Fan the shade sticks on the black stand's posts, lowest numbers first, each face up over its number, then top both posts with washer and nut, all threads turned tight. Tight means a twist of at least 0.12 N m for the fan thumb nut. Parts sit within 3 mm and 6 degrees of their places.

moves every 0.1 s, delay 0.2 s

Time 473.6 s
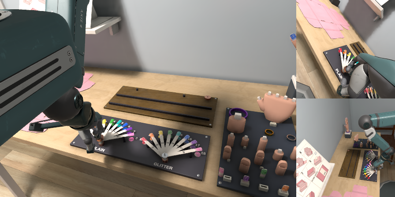C534 R456607356505599491503509600008t517530604i518563605m507544572e462479383

R501501511504487492500
R501502510503487492500
R501504509503488492500
R501507506502492495500
R500510503501497498500
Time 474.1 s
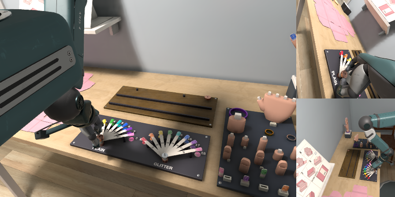C534 R457608362521598500481504598015t517526606i517568608m507544574e459481383

R500508500
R500503500
hold
hold
Rt501505500i501495500
hold
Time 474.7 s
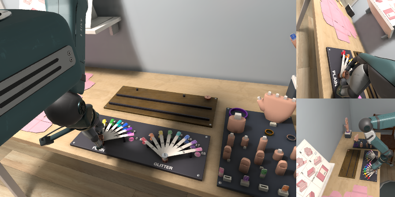C534 R457611363523597501479504598015t517526606i517568608m507544574e459484383

Ri500495500
Ri499500500
Rt500501498i500496498
Rt501509495i503488494m500500497
Rt502517491i504481489
Rt502519491i504481489m500500497
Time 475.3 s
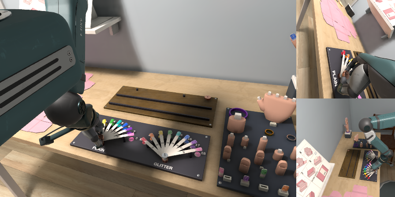C534 R457611363523597501479504598009t518530606i518564607m507544573e459484383

Rt502520490i503480489m500500497
Rt502520490m500500497
Rm500500497
Rm500500497
R500500499501503502500
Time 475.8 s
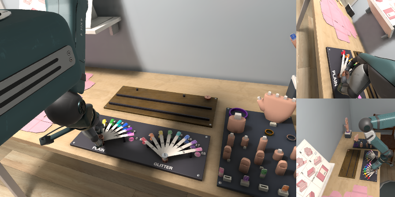C534 R457610363523597501479504598007t518531606i519563607m507544568e459483383

R500500499501509506500i503479488m500500497
R501500498502515509500
R501500497502517511500
R501500497502517511500m500501498
R501500497501517511500
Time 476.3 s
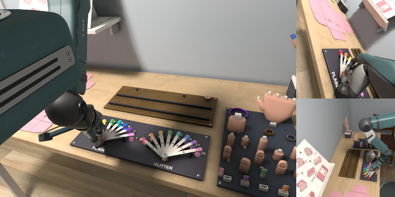C534 R457611362512599500496501600007t517532606i518563608m507544565e462484383

R501500497501517511500
R501500497502517511500
R502500496502517511500
R502500496502517511500
R502500496502517511500
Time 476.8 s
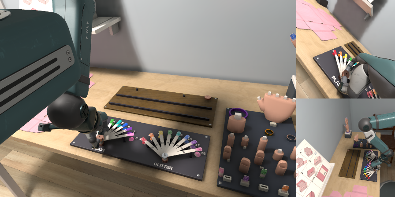C534 R457611362493600502525500597007t518532606i518563608m507545563e465486383

R501500496502517512500
R501500495501514510500
hold
R501500496
hold
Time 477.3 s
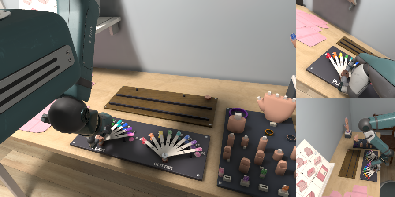C534 R457611362480598507546503589007t518532606i519562608m507545563e467488382

hold
R501500499500500500500
hold
hold
R501500498
Rt501519490i503482490
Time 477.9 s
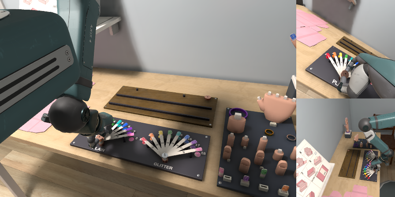C534 R457611363480598507545503589008t519531607i519562607m507545563e467487382

Rt500509496i501491496
Rt500499500i500500501
Rt500497500i500502500
Rt499496500i500504500
Rt498495501i499505499m500499504
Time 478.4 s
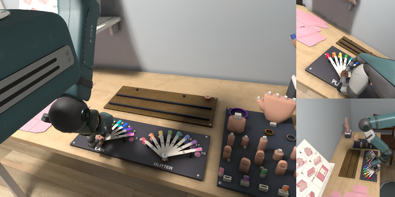C534 R457611362480598507545503589011t520529607i519563609m507545563e468487382

Rt498497499i498505499m500500506
Rt499499499i499502499m500500506
Rt499501499i499500500m500500506
Rm499499505
Rm499499504
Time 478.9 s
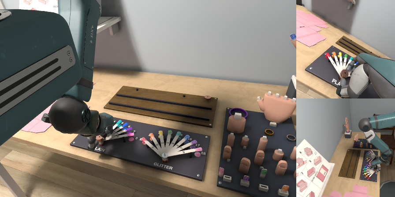C534 R457611362480598507546503589017t517525606i517568607m507544570e468487382

hold
Rm500500501
R499500500500496497500
R498500499499488492500
R498499499498480487500
R498499500497475483500
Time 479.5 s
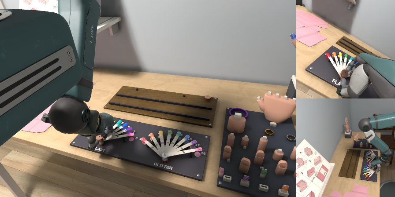C534 R457611362484599505539501592015t517526606i517568608m506543574e467487382

R498499501497472482500
R498500501497470481500
R497500502498473483500
R497500502498477485500
R498500502499485490500
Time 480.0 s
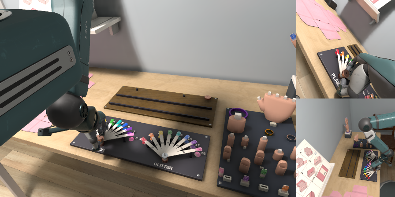C534 R457611362515599500492501600015t517526606i517568608m506543574e461484383

R499500501500493496500
R500500500
hold
Rt500502500i500498500
Rt501505500i501495500
hold
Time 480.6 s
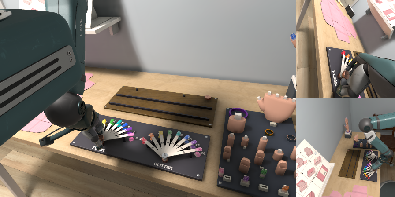C534 R457611363523597502478503598015t517526606i517568608m506543574e459484383

Ri501495500
Rt500500499i500499500
Rt500506497i501491496m500500499
Rt501514493i503484491m500500497
Rt502519490i504480487
Ri504481488m500500497
Rt502521489i503480488m500500497
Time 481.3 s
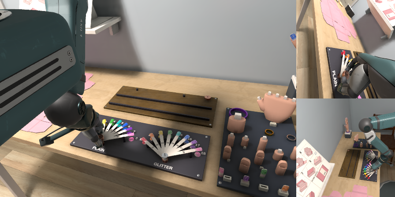C534 R457611363523597502478503598008t518531606i519563607m506543571e459484383

Rt502520490i503480489m500500497
Rm500500497
Ri503480489m500500497
R501500499500505503500
R502500499500512507500m500500497
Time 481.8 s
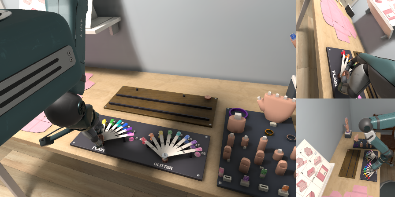C534 R457611363523597502478503598006t518532606i519562607m506543567e459484383

R503499498501516510500
R502500497501517511500
R501500497501517511500t503519489m500501498
R502500497501517511500
R503500497502517511500
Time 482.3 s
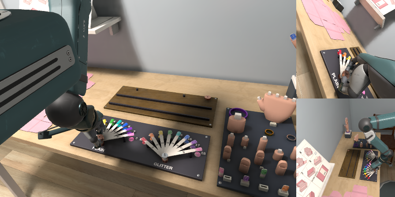C534 R457611362507600499503500600006t516532606i519563608m506544564e462485383

R503500496502518511500
R503500496502518512500
R503500496501517512500
R502500496502517512500
R501501495502517511500
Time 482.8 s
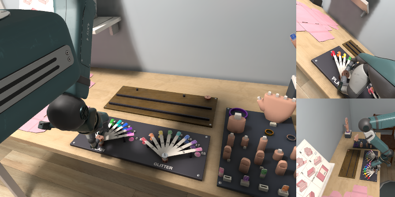C534 R457611362489599503531501595007t518532606i519563608m506544563e466486382

R501501495501513509500
hold
hold
R501500499500500500500
hold
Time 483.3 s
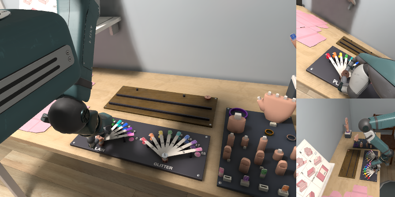C534 R456611362480598507545503589007t518532606i519563608m506544563e467488382

hold
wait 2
Rt501511495i501489495
Rt500499500i500499500
Rt500498500i500502500
Rt500496500i500504500
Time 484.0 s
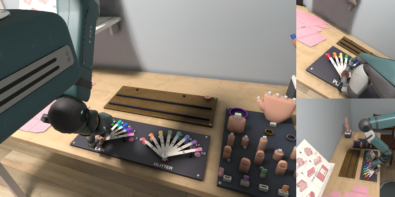C534 R456611363480598507545502589008t518531607i519562608m506544563e467487382

Rt499496500
Rt499497500
Ri500501500
hold
hold
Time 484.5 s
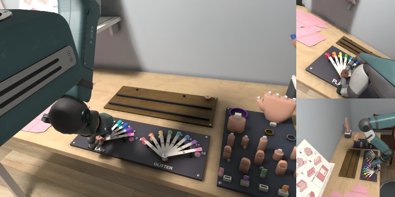C534 R457611362479598507546503589015t517526607i519567608m506544563e467488382

Ri499501500m500499504
Rm500499506
Rm500500506
R500499499500497498500i499500500m500500506
R500499498499490493500m500500506
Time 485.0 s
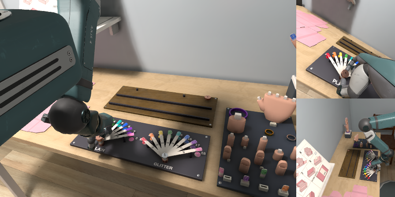C534 R457611362479598507546503589015t517526607i518568608m506543567e467488382

R499500499498482488500
R498500500497475484500
R498499501497472482500
R498499501497471481500
R498500502498472482500
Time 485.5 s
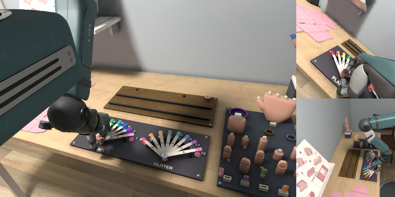C534 R457611362497600501519500598015t517526607i517568608m506543574e464486383

R497500502498475484500
R498500502499483489500
R499500501499492495500
hold
hold
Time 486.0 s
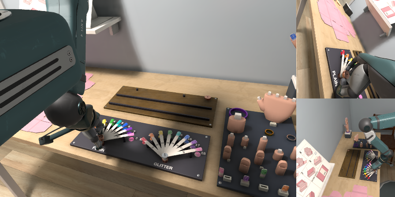C534 R457611363523597502479503598015t517526607i517568608m506543574e459484383

Rt501505500i501495500
hold
Ri500495500
Rt500502500i500500499
Rt500505497i501492496m500500499
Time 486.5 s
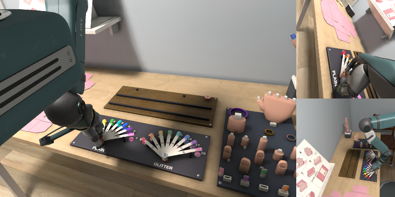C534 R457611363523597501478504598010t518530607i518565608m506543574e459484383

Rt501513493i503485492m500500497
Rt502519490i504479488
Ri504481489m500500497
Rt502519490i504480489m500500497
Rm500500497
R500499499500501501500t501519490m500500497
R501499499501507504500m500500497
R501500498501513508500
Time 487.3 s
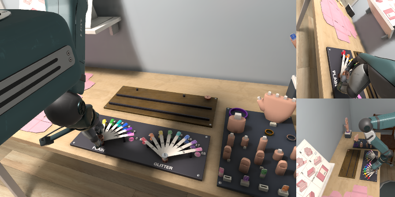C534 R457611363522598501480503598006t520532606i518563607m506543567e459484383

R502500498501516511500m500500497
R502499497501517511500
R502499497501517511500
R502500497501517511500i504479488m500501499
R503500496502518511500
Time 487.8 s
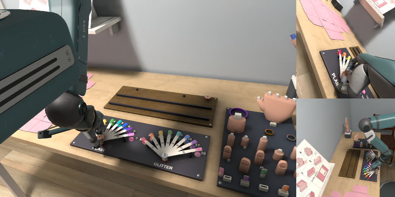C534 R457611362507600499504500600006t518532606i518563607m506543564e463485383

R503500496502518512500
R502500496502518512500
R502500496502517512500
R501500496502517511500
R502500495501516511500
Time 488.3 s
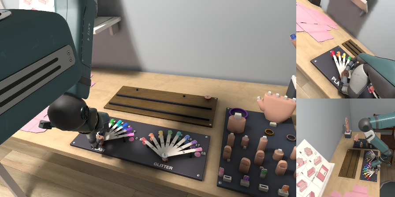C534 R457611362488599504533501594006t516532606i520563608m506544563e466487382

R502500495501511508500
hold
R501500496
hold
R501500499500500500500
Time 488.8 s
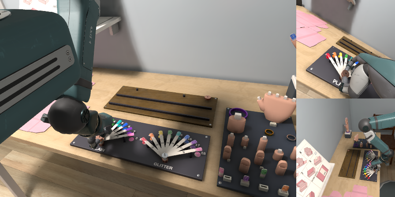C534 R456611362479598508546503589006t515532606i520563608m506544563e467488382

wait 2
R501500498
Rt504517492i501482490m500501499
Rt502507497i500492497
Rt500499500i499500500m500499500
Rt500497501i499502500m500499501
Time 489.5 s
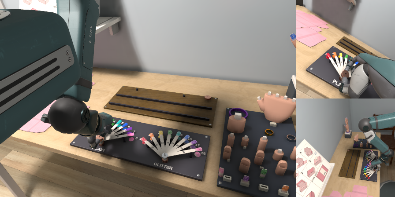C534 R457611363480598507545502589007t515532606i521562608m506545563e467488382

Rt500495500i500504499
R500500499t500492500i499507499m500499504
Rt501494499i498507499m500500506
Rt501497500i497504500m500500506
Ri498500500m500500506
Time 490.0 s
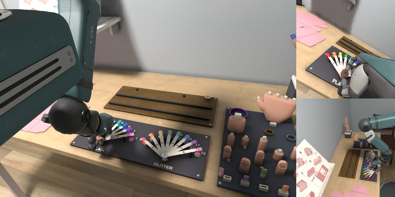C534 R457611362479598507546503589019t515523606i519571607m506544568e467488382

Rt501501500m500500505
hold
Rm500500502
hold
R500500499499493496500
R499499498498485490500
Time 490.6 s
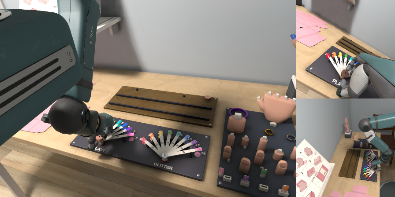C534 R457611362479598508546503589018t516524606i517570607m506544574e467488382

R499499499498486491500
R499500500499493495500
hold
hold
R502489501500501500500t500498500i499502500
